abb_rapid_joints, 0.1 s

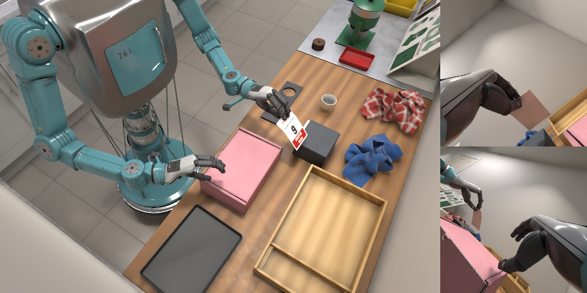R joints 10 21 -17 97 109 -21 -86, 530 -114 139, 64 53 -55, 42 35 84, 60, tips 15 10 125, 21 84 125, 4 84 125. L joints 15 19 -31 99 -79 -28 95, 587 157 181, 90 -5 -43, -43 3 -90, 0, tips 15 -40 123, 21 -51 125, 5 -51 125. Torso joints 362. Base. Camera 827 -439 909, -36 43 -82, 78 63 -1
T_ROB_R: MoveAbsJ [9.5,21.4,-16.6,97.2,109.4,-21.4,-85.7], vmax, fine, tool0;
T_ROB_R: g_MoveTo 59.7;
T_ROB_R: Set_thumb [15.3,9.6,124.6];
T_ROB_R: Set_index [21.3,84.2,125.3];
T_ROB_R: Set_middle [3.9,84.4,125.4];
T_ROB_L: MoveAbsJ [14.8,19.1,-30.6,99.3,-78.6,-28.4,95.1], vmax, fine, tool0;
T_ROB_L: g_MoveTo 0.0;
T_ROB_L: Set_thumb [15.4,-40.3,123.3];
T_ROB_L: Set_index [20.8,-51.5,124.7];
T_ROB_L: Set_middle [4.6,-51.0,124.8];
Set_torso [361.5];
Set_base [0.0,0.0,0.0];

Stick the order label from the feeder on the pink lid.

T_ROB_R: MoveAbsJ [9.5,21.3,-16.5,97.1,109.5,-21.6,-85.9], vmax, fine, tool0;
T_ROB_R: g_MoveTo 60.1;
T_ROB_R: Set_thumb [15.7,9.5,124.6];
T_ROB_R: Set_index [21.2,84.0,125.3];
T_ROB_R: Set_middle [4.0,84.1,125.4];
T_ROB_L: MoveAbsJ [14.2,14.8,-33.6,99.6,-80.1,-31.8,91.7], vmax, fine, tool0;
T_ROB_L: g_MoveTo 0.3;
T_ROB_L: Set_thumb [16.2,-49.4,120.3];
T_ROB_L: Set_index [20.2,-44.3,121.8];
T_ROB_L: Set_middle [4.0,-47.4,122.5];
Set_base [0.0,-0.1,0.0];
